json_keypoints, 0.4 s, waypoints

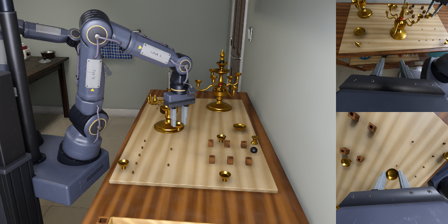R 209 -497 131, 0 1 -100, -77 63 1, 34. L 417 -67 229, 7 -68 -73, -99 -11 0, 42. Base. Camera -794 -830 581, 87 33 -36, 35 -94 0
{"right": {"points": [209.0, -498.2, 251.4, 230.1, -514.1, 131.2, 188.2, -479.7, 131.6]}, "left": {"points": [408.6, 14.3, 317.1, 386.5, -70.4, 229.3, 448.5, -63.8, 229.5]}, "base": [0.0, 0.0, 0.000]}

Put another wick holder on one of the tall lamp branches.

{"right": {"points": [320.7, -490.7, 311.4, 329.4, -493.5, 191.3, 313.9, -480.8, 191.6]}, "left": {"points": [408.8, 14.3, 317.1, 386.6, -70.4, 229.3, 448.6, -63.8, 229.4]}}
